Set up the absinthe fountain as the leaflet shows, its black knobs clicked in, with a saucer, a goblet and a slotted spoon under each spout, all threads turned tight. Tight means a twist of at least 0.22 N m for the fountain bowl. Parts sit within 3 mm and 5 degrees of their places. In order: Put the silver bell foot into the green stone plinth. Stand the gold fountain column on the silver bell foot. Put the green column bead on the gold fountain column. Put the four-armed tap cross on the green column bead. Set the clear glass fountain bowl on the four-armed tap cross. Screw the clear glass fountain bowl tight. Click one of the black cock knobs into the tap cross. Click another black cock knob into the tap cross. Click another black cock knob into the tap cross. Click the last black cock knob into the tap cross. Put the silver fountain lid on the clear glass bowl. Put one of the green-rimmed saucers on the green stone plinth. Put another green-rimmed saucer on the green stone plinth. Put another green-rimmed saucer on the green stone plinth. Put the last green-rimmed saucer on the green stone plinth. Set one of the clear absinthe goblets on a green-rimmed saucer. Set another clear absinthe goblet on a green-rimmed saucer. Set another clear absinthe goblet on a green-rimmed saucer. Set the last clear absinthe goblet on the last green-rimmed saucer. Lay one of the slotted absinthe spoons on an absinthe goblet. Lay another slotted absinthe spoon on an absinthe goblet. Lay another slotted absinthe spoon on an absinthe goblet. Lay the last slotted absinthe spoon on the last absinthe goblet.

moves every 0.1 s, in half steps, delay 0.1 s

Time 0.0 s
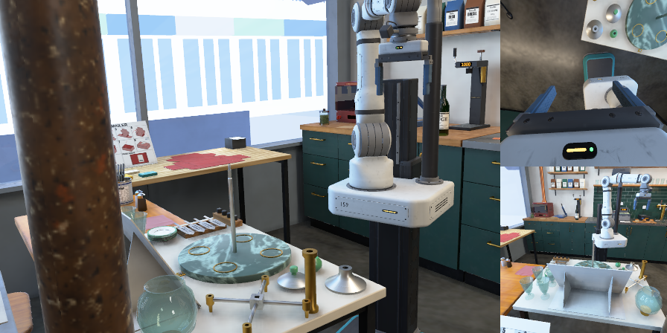C511 R596514540500600500424500565110e599454634

hold
B497500496
B491500486
B481501470
B471501451
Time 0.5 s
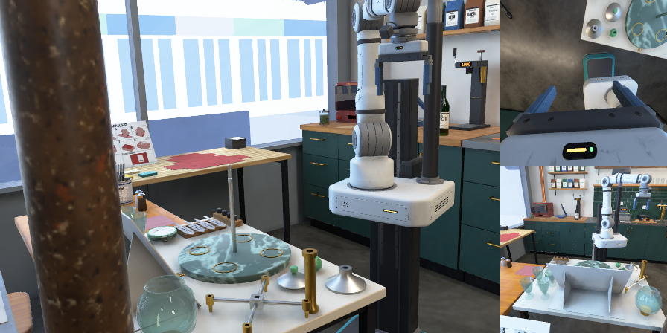C511 R597514543500600500425500566110e602454636

R500500502 B462502435
B455502419
R498500502 B450504406
B446505395
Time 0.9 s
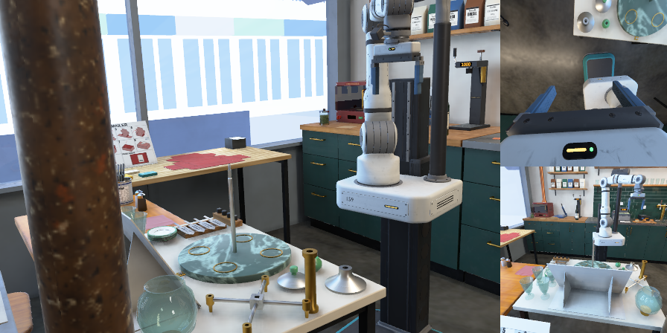C511 R596514557501600500435500576110e614454649

B445506389
B446507386
R496500500500502500500 B449508387
R498500500 B453510399
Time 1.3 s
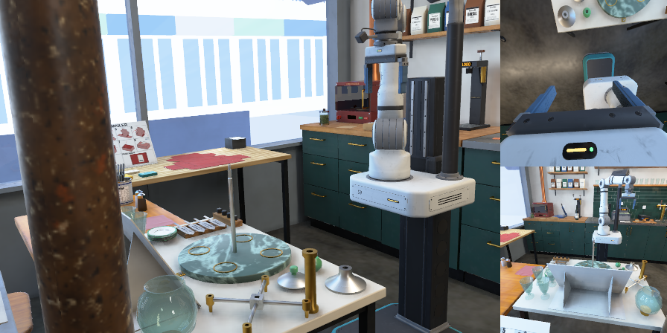C511 R593514579500600500454500589110e632454664

R502500498 B460511415
B470511435
R496500498 B480513462
R500502494500498500500 B490515489
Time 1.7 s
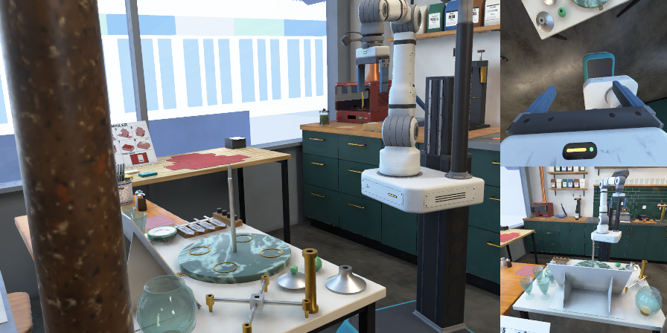C511 R591513597500600500473500596110e645454673

R502502494 B500516503
B509516501
B518515490
B526514474
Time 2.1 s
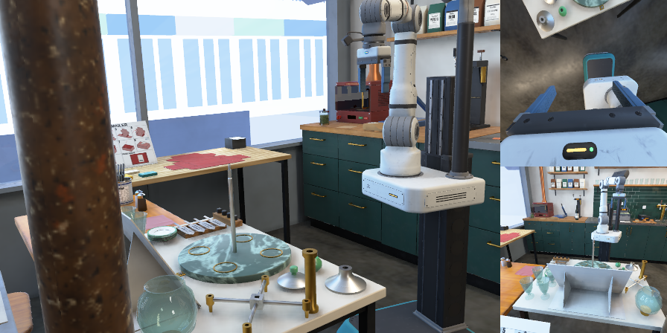C511 R591514593500600500469500595110e644454672

B533513465
B539511456
B544510447
R496500500 B549508441
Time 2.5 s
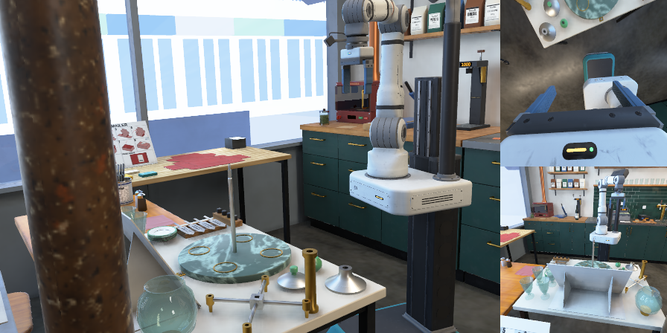C511 R573514589500600500471500596110e626454666

B552507437
B554505434
B553504434
B552502434
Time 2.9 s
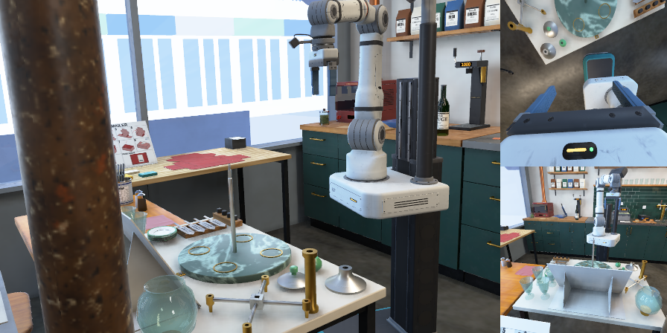C511 R547514588500600500478500597110e605454661

B548500435
B544499439
B537499446
B531497454
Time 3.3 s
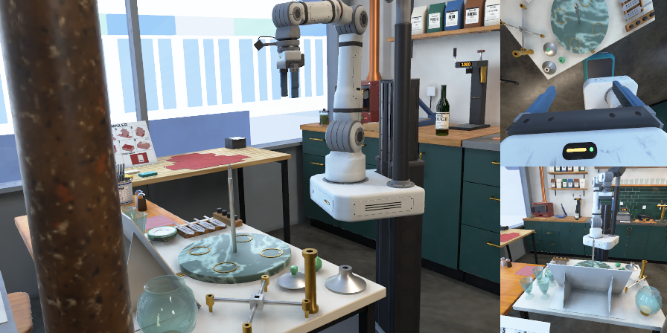C511 R523514589500600500486500599110e588454657

B522497463
B514497472
hold
hold
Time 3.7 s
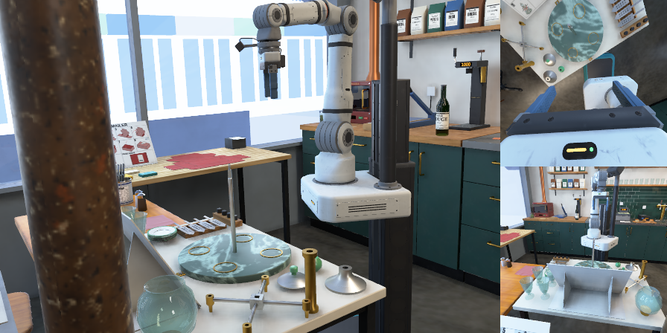C511 R514514592500600500491500600110e582454656

R502500500
hold
hold
B500500500
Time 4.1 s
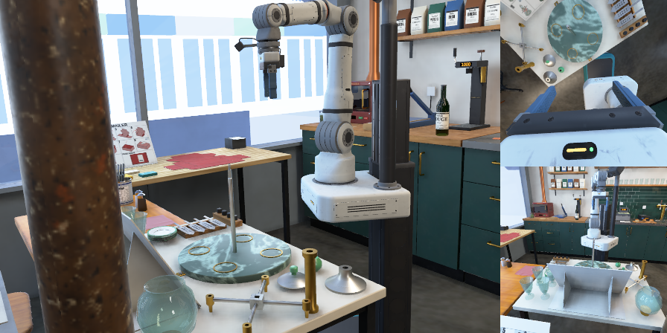C511 R514514593500600500492500600110e582454656

R500506500
R500518500e500518500
R500534500e500536500
R500546500e500548500
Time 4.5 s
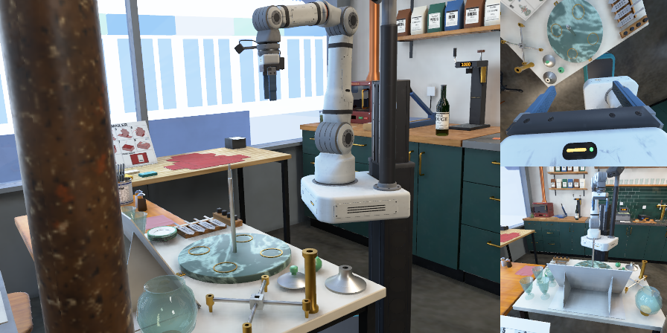C511 R514518593500600500492500600110e582457656

R500554500e500546500
R500552500e500544500
R500548500e500544500
R500544500e500544500
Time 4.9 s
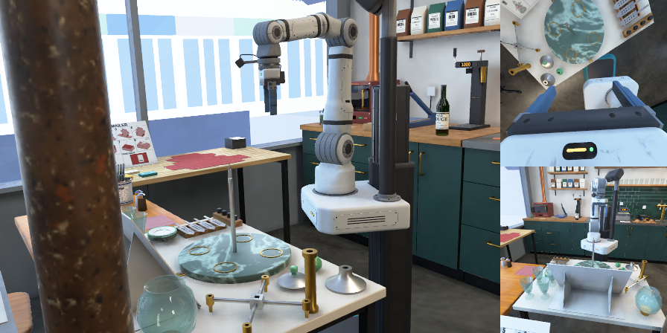C511 R513528592500600500492500600110e582466656

R500544500e500544500
R500542500e500544500
R500544500e500544500
R500544500e500544500
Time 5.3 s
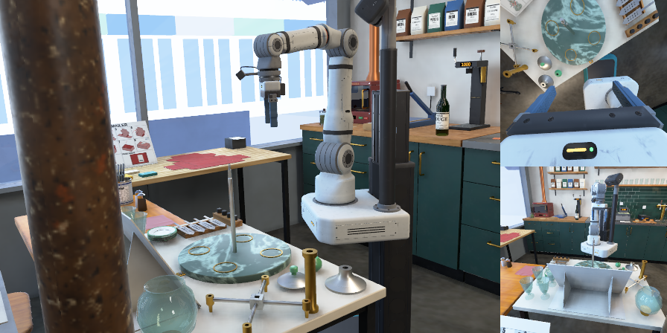C511 R514537592500600500492500600110e582475656

R500542500e500544500
R500534500e500544500
R500520502e500536500
hold
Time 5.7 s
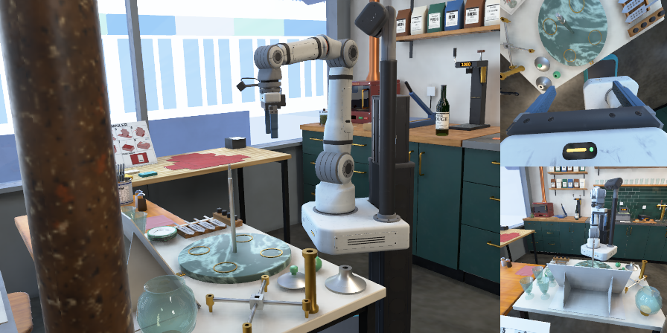C511 R514543592500600500492500600110e582481656

R500500500
hold
hold
hold
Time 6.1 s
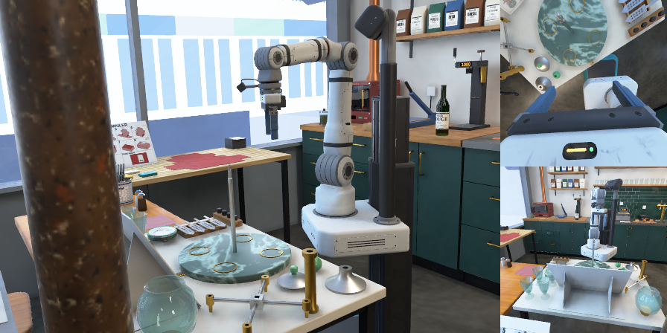C511 R514544593500600500492500600110e582484656

R512516484500498504500
R526534466500494506500
R541556445498492510500
R549568435498490514500
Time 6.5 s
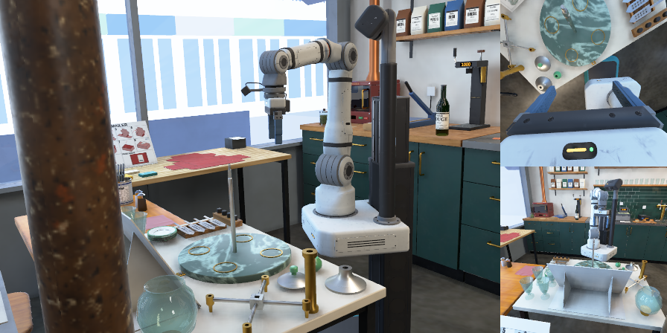C511 R517548588497600500490500599110e582484657

R557576427496490518500
R557578423496490520460
R557580421494486524460
R555580421492482526460
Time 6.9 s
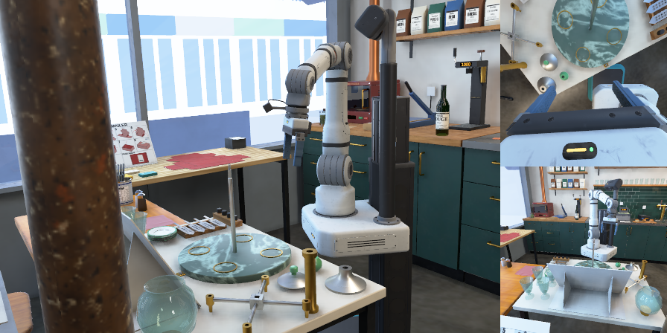C511 R528563574485599498483499599110e578483657

R555578421490478532460
R553576419488478534463
R553578417487476536500
R553578417484478534500
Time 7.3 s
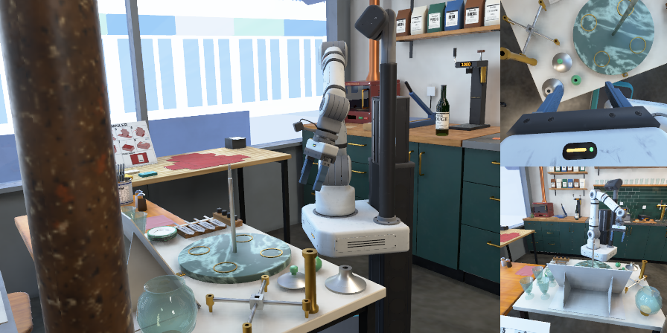C511 R540581556461591487467499595072e573483645

R551580417484480532500
R549582417486482528500
R547586419488484524500
R545588421488486522500
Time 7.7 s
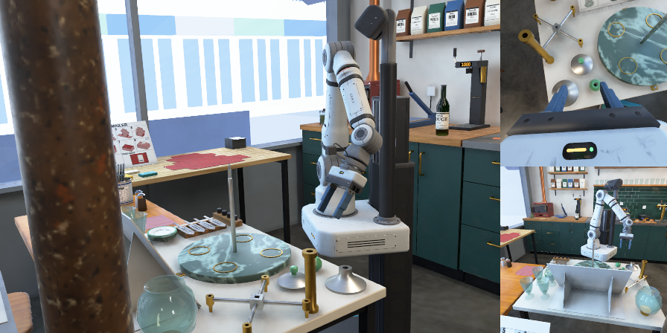C511 R550597540446580474456499590062e576486623

R539588423488486520500
R531588430488488516500
R517574446490490512500
R505556464494494508500
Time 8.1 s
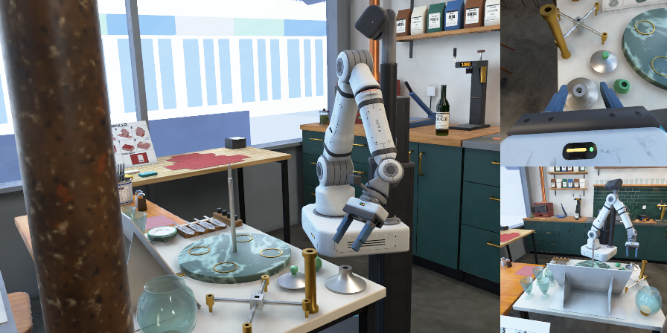C511 R556613528440572465450500587062e581493605

R498530482496496504500
hold
hold
hold
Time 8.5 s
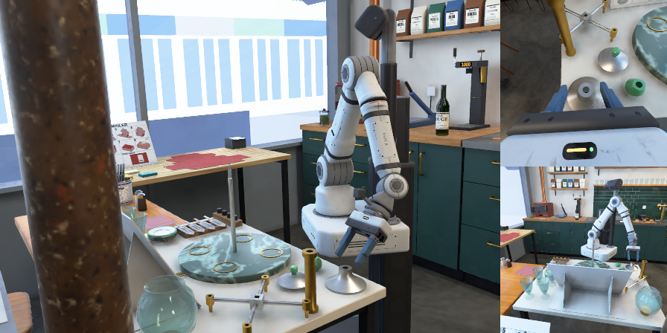C511 R556618525439570463448500585062e583498596

hold
R498514502
R496526504
R492532500
R490524496
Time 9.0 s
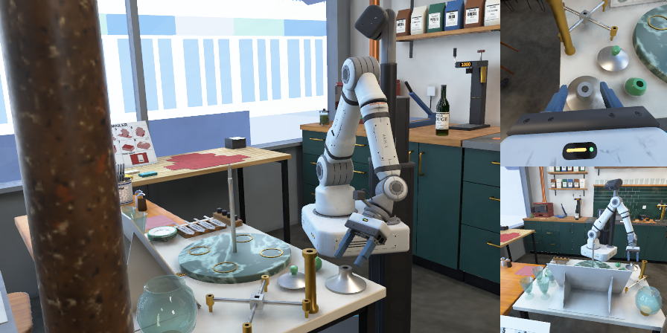C511 R555621525439569463448500585062e584500593

R492522496
R494518496
R496512498
hold
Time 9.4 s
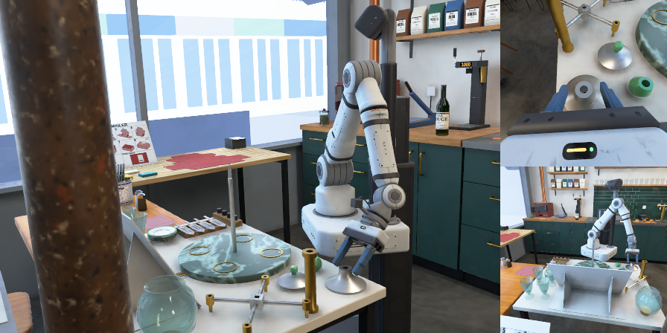C511 R554626524439570463448500585062e583502590

hold
R500500500500500500460
R500500500500500500460
R500500500500500500460
hold
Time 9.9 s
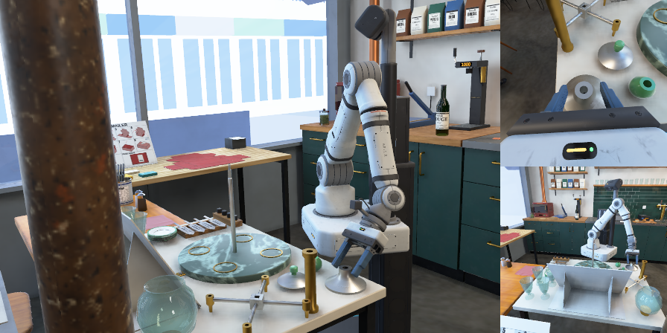C511 R554626524439570463448500585058e583502590

R500500500500500500460
R500500500500500500460
R500500500500500500464
hold
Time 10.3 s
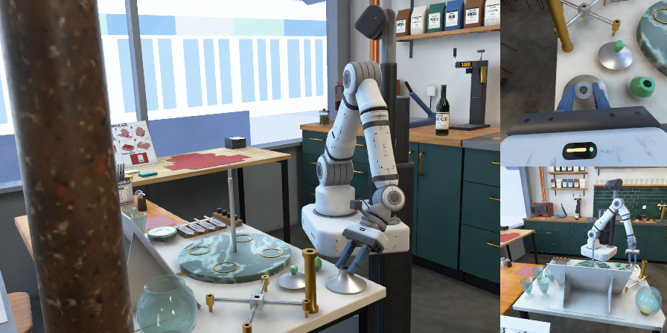C511 R554626524439569463448500585033e583502590

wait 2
R498482500
R496460502500502500500
R482434512500504500500
R466418526500508500500
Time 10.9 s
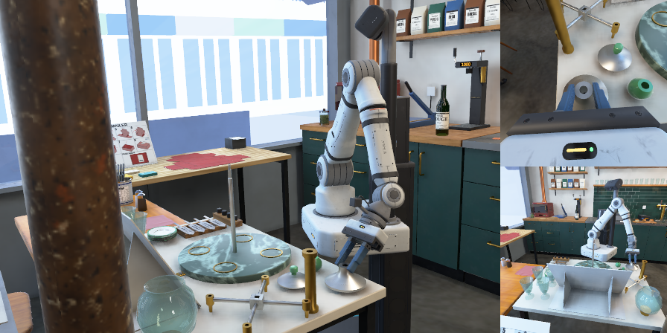C511 R553621524439570463448500586033e582498595

R449406537500510500500
R441402545500512500500
R437404549500514502500
R435404549500516502500
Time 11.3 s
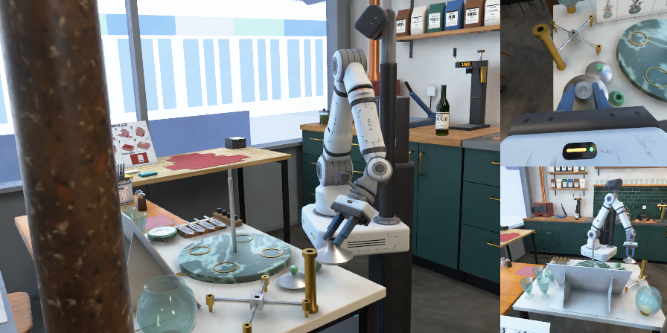C511 R543603532437570467454500589033e576489613

R431406551500518502500
R429408553500522500500
R427410555500530502500
R427410555500536502500
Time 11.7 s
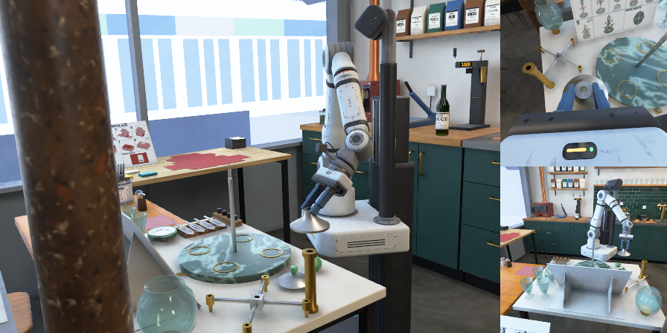C511 R529585542433570476466500594033e572484631

R425412557500540502500
R425412559498544500500
R425414559500542500500
R425414559500536502500
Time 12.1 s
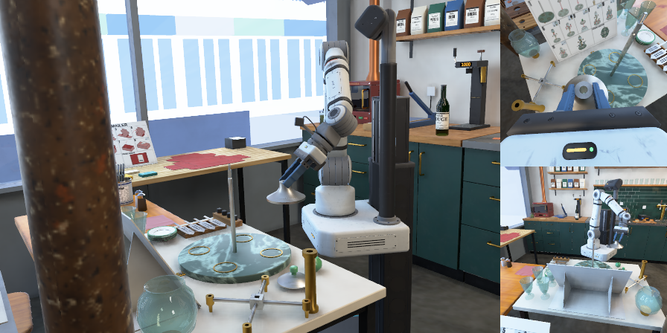C511 R514567554429570495494500600033e571483639

R423416559500526502500
R423418557500520502500
R419422557500514502500
R417426555500512502500
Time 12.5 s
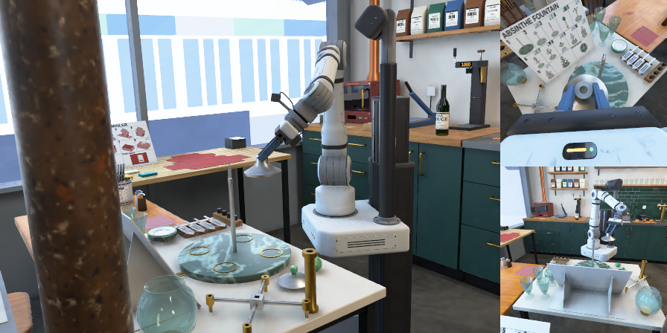C511 R501553564429570506509500600033e572483644

R417430557500514502500
R421436553502514502500
R435452543502514502500
R452466533500510502500
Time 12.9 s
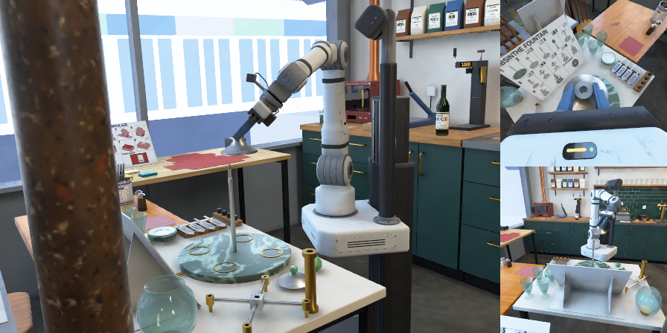C511 R483538576430570514519500598033e572483647

R474482516500506502500
R490490506
hold
hold
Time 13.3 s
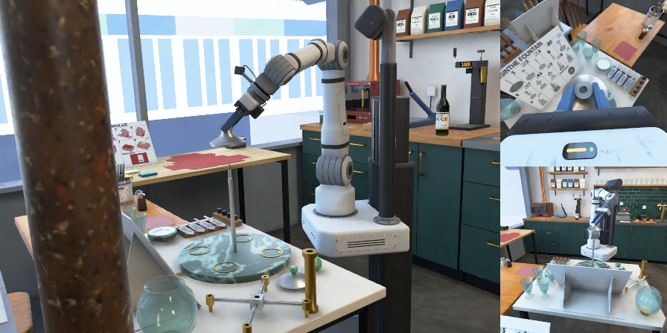C511 R478535579430570516523500597033e572483646

hold
R502520500
R504542500
R504558500
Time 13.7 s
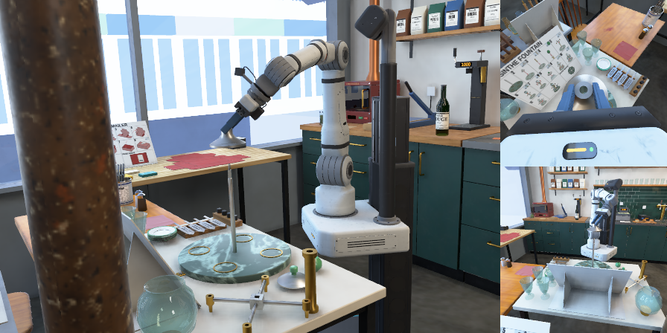C511 R479538579430570516523500597033e572483646

R502562500
R502556502
R502546502
R502536500
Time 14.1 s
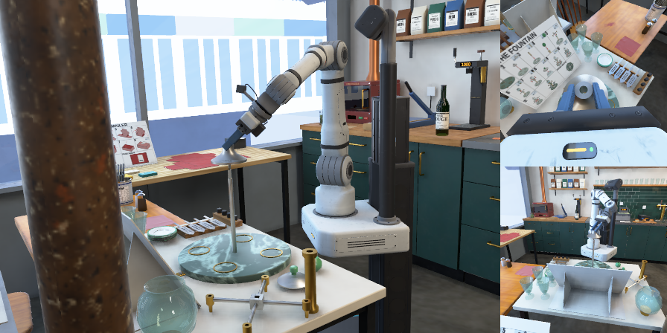C511 R479550580430569517523500597033e571483644

R500530498
R500520500
R502510500
R500502502
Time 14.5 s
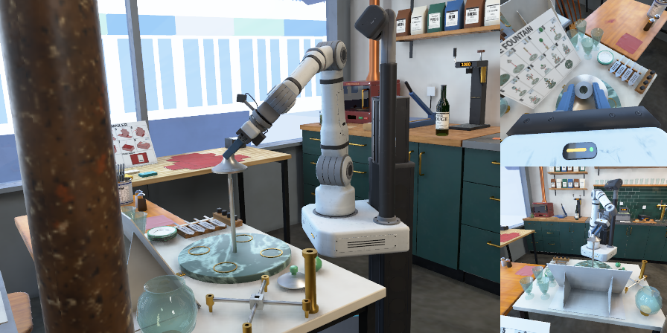C511 R479555579430570517523500597033e570483643

R498502500
hold
R498502502
hold
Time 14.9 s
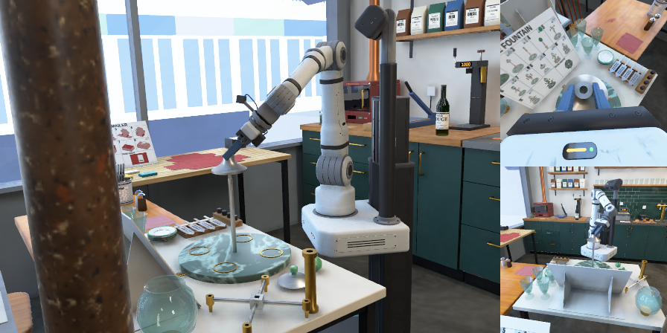C511 R479556579430570517523500597033e569483643

hold
hold
R500506500
R502516500
R502524500
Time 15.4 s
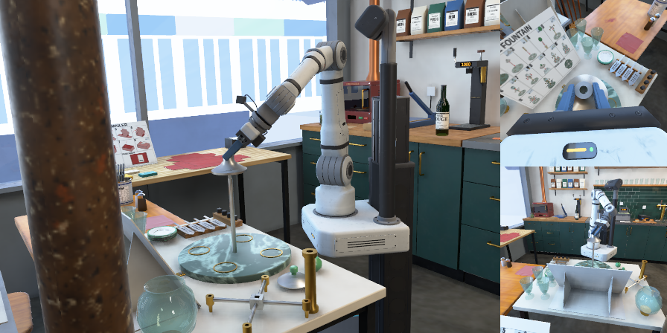C511 R478557580430570516523500597033e569483642

R502526500
R502528500
R500528500
R500526500
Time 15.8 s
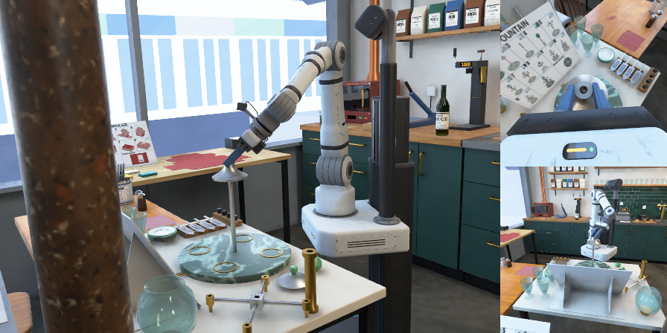C511 R479562580430570516523500597033e568483641

R500526500
R500528500
R500528500
R500528500
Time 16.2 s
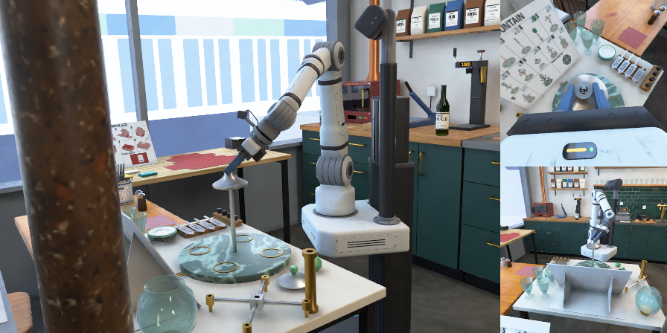C511 R479568580430570517523500597033e566484638

R500528500
R500528500
R500526500
R500528500
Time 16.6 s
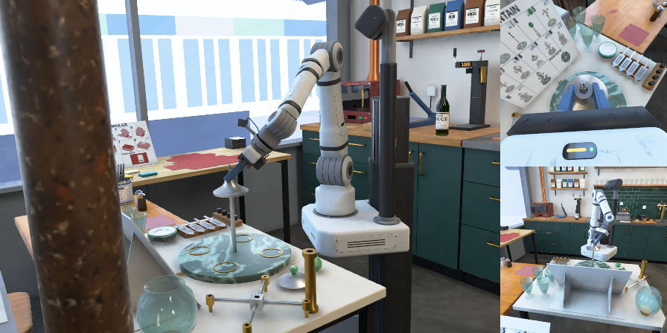C511 R479574580430569517523500597033e565484635

R500528498
R500532498
R500542500
R500564498
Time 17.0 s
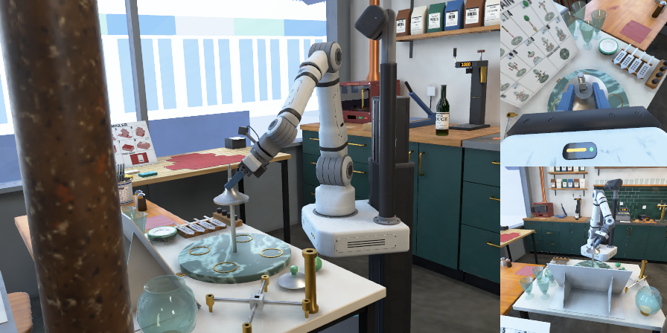C511 R479580580430569517523500597033e562485632

R500584498
R498598498
R498604498
R498606498
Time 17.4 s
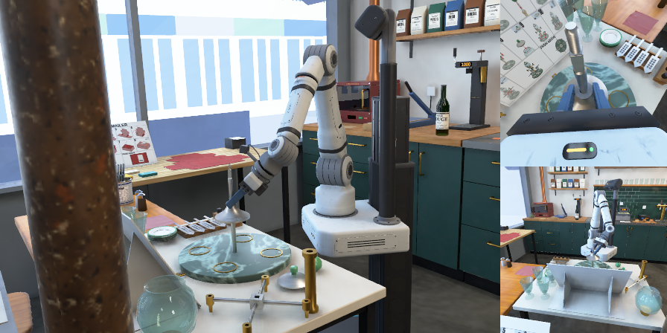C511 R479598580430569517523500597033e554489620

R498602496
R498584496
R498564496
R498540496
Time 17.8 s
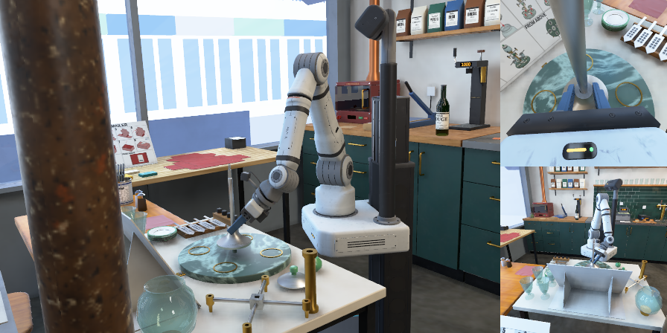C511 R479617580430570517524499597033e546495607

R498524498
R498510498
hold
hold
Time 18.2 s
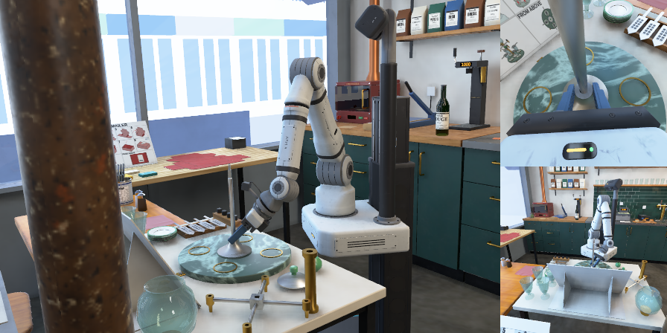C511 R479621580430569517523500597033e545497605

R500500500500500500500
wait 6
R500498500
R500498500500500500528
R500500500
hold
hold
hold
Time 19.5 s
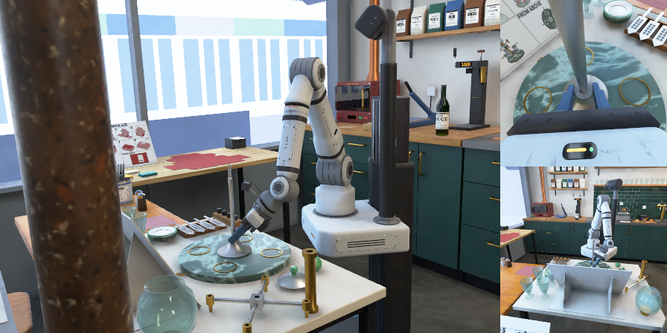C511 R479621580430569517523500597033e545497605

hold
hold
hold
hold
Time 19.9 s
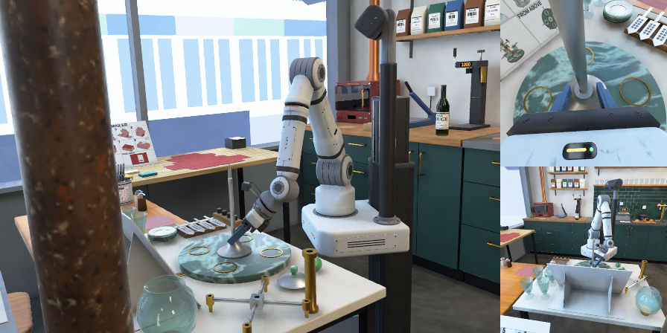C511 R479621580430569517523500597057e545497605

hold
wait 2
R520488494
R542474487
R560462479498498500500
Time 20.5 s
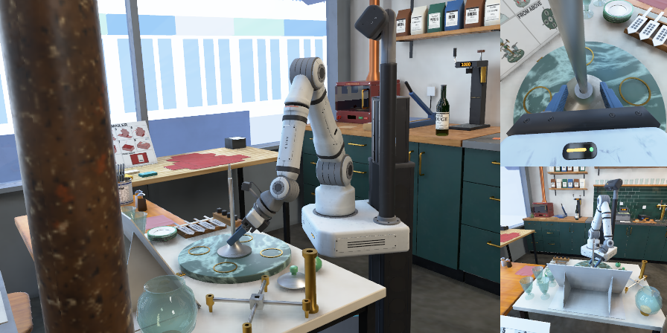C511 R481620579430569517523500597061e548495606

R566460473500494500500
R571456449500488500500
R577452427500482500500
R579452409500478500500
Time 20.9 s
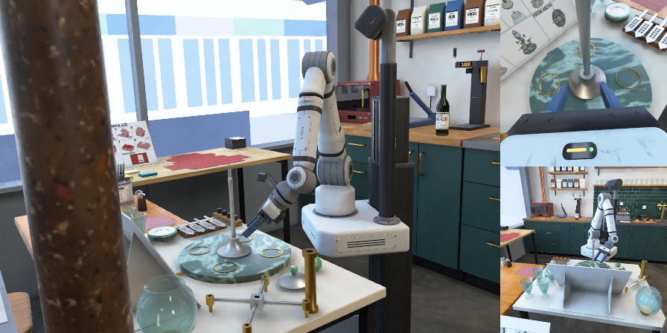C511 R495611571429569513518500598061e558491611

R577454405500476500500
R575458399500474500500
R573458399500472500500
R573460395500470500500
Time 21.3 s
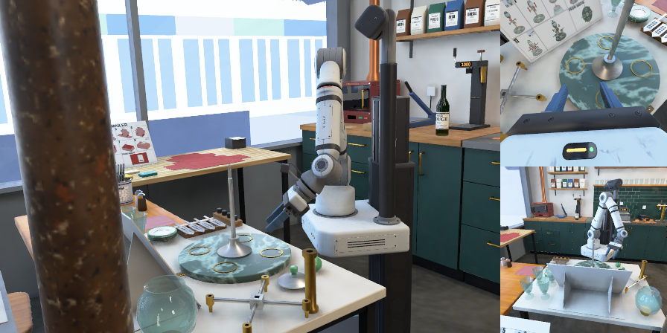C511 R508603555428569502503500600061e565490611

R573462395500468500500
R572464393500466500500
R570466391500466500500
R570470389500462500500
